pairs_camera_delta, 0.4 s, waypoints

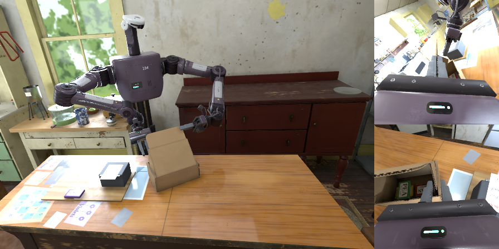R -204 140 1140, 38 82 -42, -92 27 -30, 18. L -28 20 1185, -91 24 -35, -24 40 89, 2. Base. Camera 743, -7 -90 -42

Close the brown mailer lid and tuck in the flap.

R: position x=-22 y=-34 z=-57 rotation rx=+5.5 ry=-5.3 rz=-2.5 grip=+40 | L: position x=+0 y=+0 z=+1 rotation rx=-0.1 ry=+0.2 rz=+0.1 grip=-2 | base forward=+0 left=+0 turn_left=+0.0
